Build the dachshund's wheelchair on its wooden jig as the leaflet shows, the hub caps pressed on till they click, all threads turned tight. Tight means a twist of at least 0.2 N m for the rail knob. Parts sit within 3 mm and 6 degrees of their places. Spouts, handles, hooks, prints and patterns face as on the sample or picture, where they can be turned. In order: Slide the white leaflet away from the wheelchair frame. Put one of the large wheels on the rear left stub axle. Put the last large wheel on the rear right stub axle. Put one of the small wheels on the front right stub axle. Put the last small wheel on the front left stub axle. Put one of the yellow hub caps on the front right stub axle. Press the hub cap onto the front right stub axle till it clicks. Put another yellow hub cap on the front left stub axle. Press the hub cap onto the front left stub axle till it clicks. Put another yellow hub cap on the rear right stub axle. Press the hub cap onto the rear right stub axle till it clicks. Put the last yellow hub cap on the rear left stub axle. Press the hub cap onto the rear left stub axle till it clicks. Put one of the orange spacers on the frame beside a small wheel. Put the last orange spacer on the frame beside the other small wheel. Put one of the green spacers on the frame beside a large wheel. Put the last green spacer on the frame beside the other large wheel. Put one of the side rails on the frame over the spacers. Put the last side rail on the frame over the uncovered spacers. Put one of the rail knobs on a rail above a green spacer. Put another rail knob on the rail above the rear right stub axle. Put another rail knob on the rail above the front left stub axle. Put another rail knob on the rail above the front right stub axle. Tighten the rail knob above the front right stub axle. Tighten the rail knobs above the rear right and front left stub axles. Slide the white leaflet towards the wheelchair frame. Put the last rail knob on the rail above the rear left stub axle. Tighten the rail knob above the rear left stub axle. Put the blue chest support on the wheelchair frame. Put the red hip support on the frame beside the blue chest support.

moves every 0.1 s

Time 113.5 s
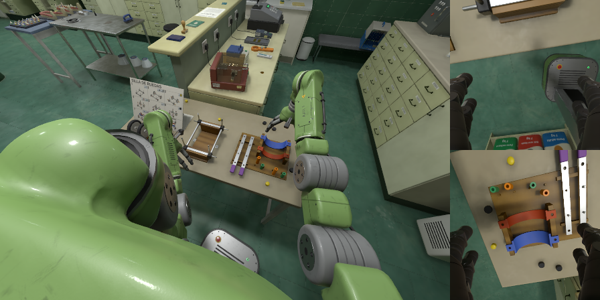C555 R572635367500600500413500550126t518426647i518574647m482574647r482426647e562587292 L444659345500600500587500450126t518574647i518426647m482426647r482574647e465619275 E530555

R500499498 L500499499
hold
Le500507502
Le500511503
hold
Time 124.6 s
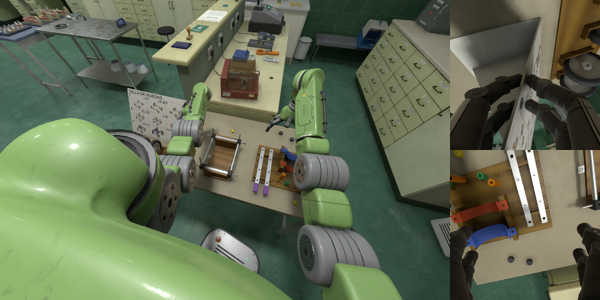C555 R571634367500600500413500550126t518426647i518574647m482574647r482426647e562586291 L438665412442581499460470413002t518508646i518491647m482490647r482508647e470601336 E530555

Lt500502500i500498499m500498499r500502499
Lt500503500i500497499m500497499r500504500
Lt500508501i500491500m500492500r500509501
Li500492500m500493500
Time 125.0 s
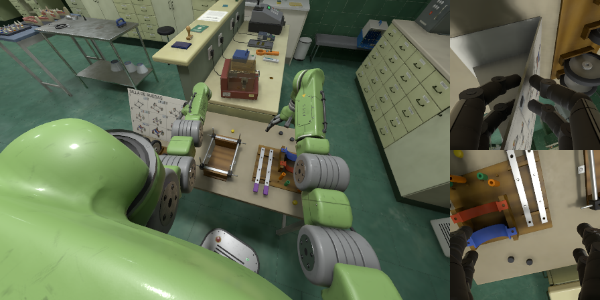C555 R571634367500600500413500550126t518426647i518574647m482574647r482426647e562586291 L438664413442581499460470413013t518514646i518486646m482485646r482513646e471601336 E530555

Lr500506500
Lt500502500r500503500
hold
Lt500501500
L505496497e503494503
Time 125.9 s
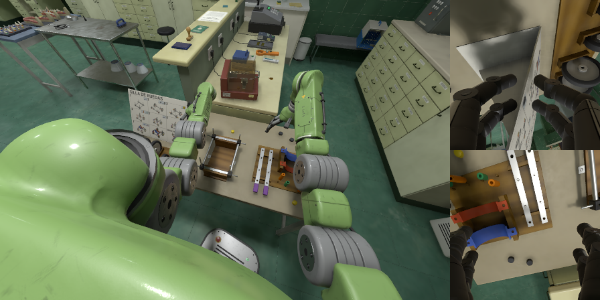C555 R571635367500600500413500550126t518426647i518574647m482574647r482426647e562587291 L445662411442581499460471413020t518518647i518482646m482482646r482518646e474601335 E530555

hold
L501499497
hold
hold
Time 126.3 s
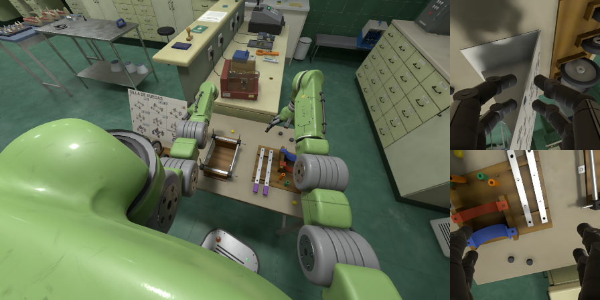C555 R571635367500600500413500550126t518426647i518574647m482574647r482426647e562587291 L447662411442581499460470413020t518518647i518482646m482482646r482518646e475601335 E530555

hold
L509494493t500504500i500497500m500496500r500504500
L516490486500502499500t500506500i500495500m500495500r500506500
L512487477499506498500m500495500
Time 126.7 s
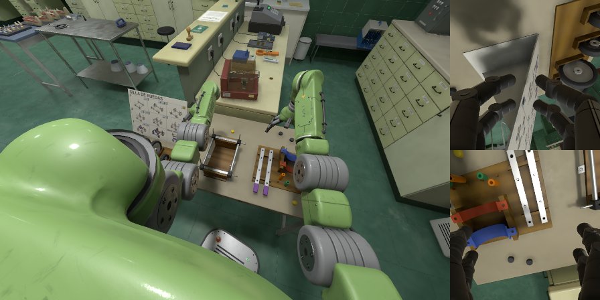C555 R571635367500600500413500550126t518426647i518574647m482574647r482426647e562587291 L450660408442582500459471414026t518521647i518480646m482479646r482520646e476602331 E530555

L502486468498509496500t500502500
L487485465496512495500
L474485466495514495500
L468488472495515494500
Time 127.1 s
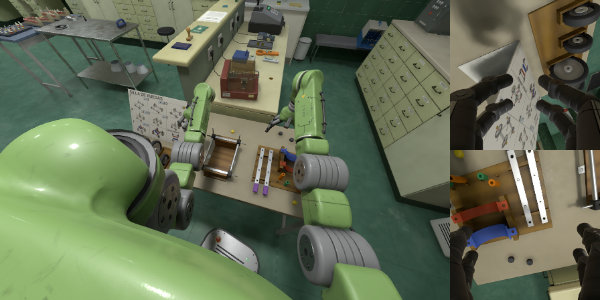C555 R571635367500600500413500550126t518426647i518574647m482574647r482426647e562587291 L446654395449586506442471424031t518523647i518477646m482476646r482523647e471608315 E530555

L465490478494516494500
L464492484494516494500
L465494487494516494500
L466495488495516495500
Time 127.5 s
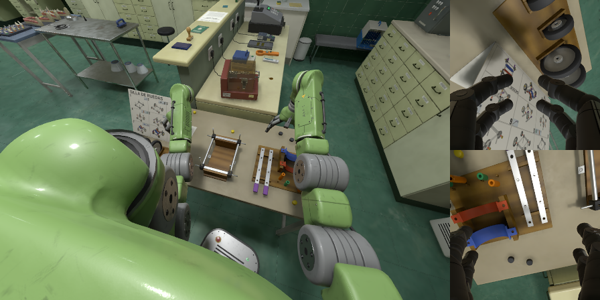C555 R571635367500600500413500550126t518426647i518574647m482574647r482426647e562587291 L431651388460591510422472443031t518523647i518477646m482476646r482523647e463609306 E530555

L466496490495516495500
L466498491495515495500
L467498493495516495500
L468500494494516494500
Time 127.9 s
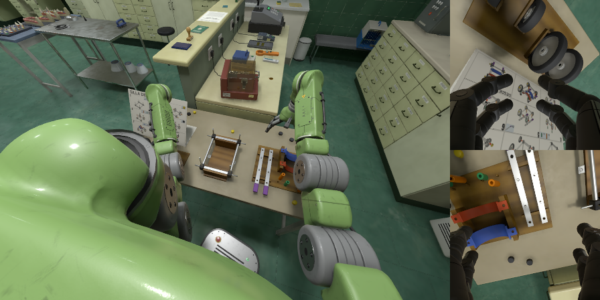C555 R571635367500600500413500550126t518426647i518574647m482574647r482426647e562587291 L417650385470595512409476466031t518523647i518477646m482476646r482523647e456607305 E530555

L468502494494516494500
L468503495495516494500
L469503495495516494500
L470504496495515494500
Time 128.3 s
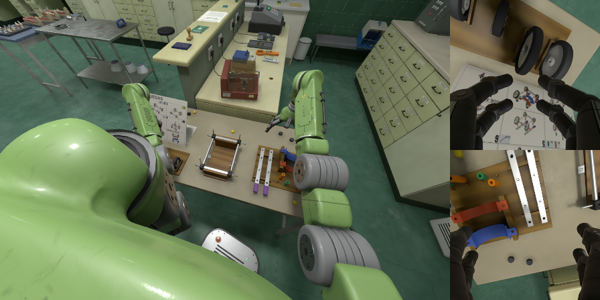C555 R572635367500600500413500550126t518426647i518574647m482574647r482426647e562587291 L403652383483598509402483491031t518523647i518477646m482476646r482523647e447603308 E530555

L470506496495515494500
L470507497495516494500
L470509497496515494500
L471511497496514494500
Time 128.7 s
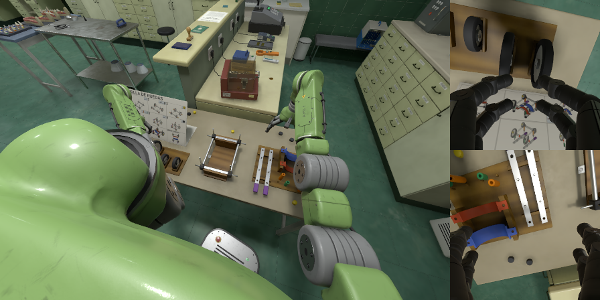C555 R572635367500600500413500550126t518426647i518574647m482574647r482426647e562587291 L390656382494600504401494515031t518523647i518477646m482476646r482523647e436597315 E530555

L473514497496512495500
L480513498498507498500
L489511498
L496506498500500500500
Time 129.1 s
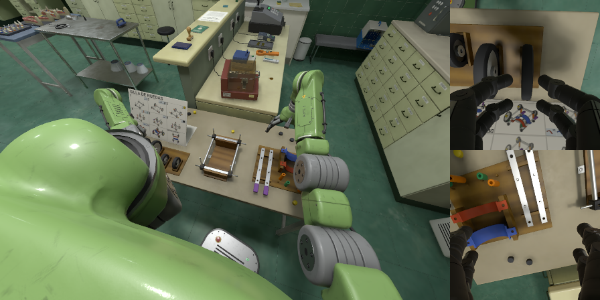C555 R572635367500600500413500550126t518426647i518574647m482574647r482426647e563587291 L381662381500600500404500527031t518523647i518477646m482476646r482523647e428594319 E530555

Le499513501
Le501513500
hold
hold
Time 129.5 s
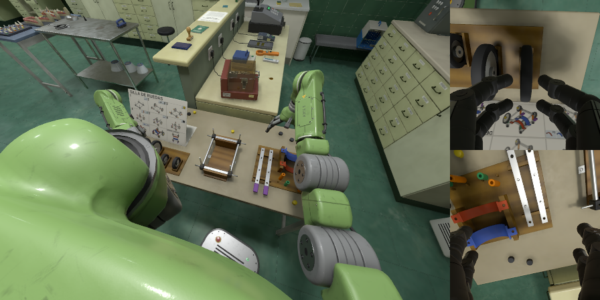C555 R572635367500600500413500550126t518426647i518574647m482574647r482426647e562587291 L381663381500600500404500527031t518523647i518477646m482476646r482523647e427596320 E530555

hold
hold
hold
L502499498
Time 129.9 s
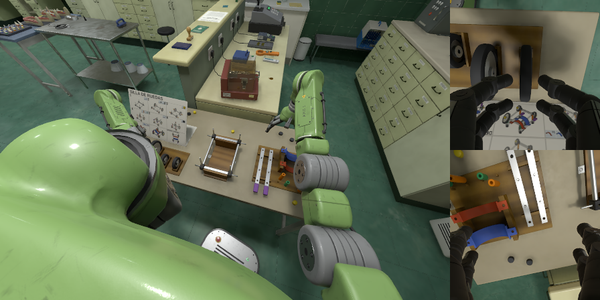C555 R572635367500600500413500550126t518426647i518574647m482574647r482426647e563587291 L381663381500600500404500527031t518523647i518477646m482476646r482523647e427596320 E530555

hold
hold
hold
L499509499
L498518498501501500500
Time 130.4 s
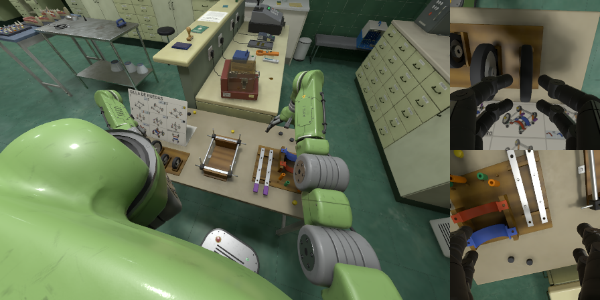C555 R572635367500600500413500550126t518426647i518574647m482574647r482426647e562587291 L381665382500600499404500527031t518523647i518477646m482476646r482523647e427597320 E530555

L499517498
L501512498
L501505498
L501501498
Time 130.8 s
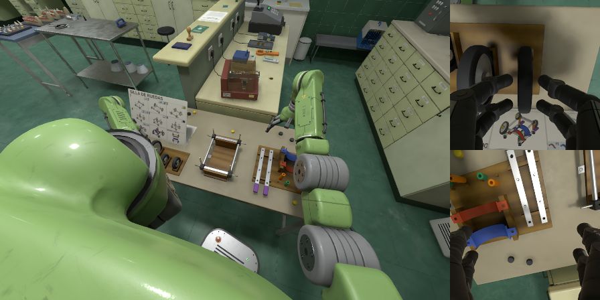C555 R572635367500600500413500550126t518426647i518574647m482574647r482426647e563587291 L381671381500600500404500528031t518523647i518477646m482476646r482523647e427600319 E530555

hold
Lt500497500i500502500m500502500r500497500
Lt500492500i500508500m500508500r500492500
Lt500496500i500503500m500503500r500497500
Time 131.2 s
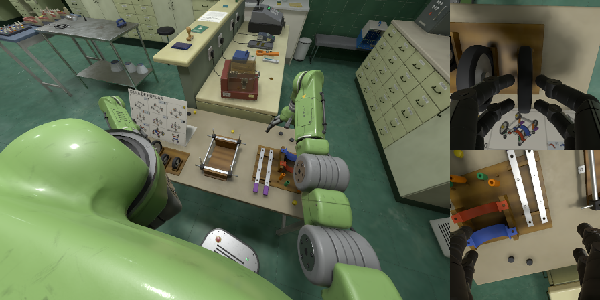C555 R572635367500600500413500550126t518426647i518574647m482574647r482426647e562587291 L380671382500600500404500528022t518518647i518481646m482480647r482519647e427600320 E530555

R500499498 Lt500491497i500514496m500514496r500486496
Lt500498500i500501500m500502500r500498500
Lm500503501
Lt500489496i500515494m500515494r500485494
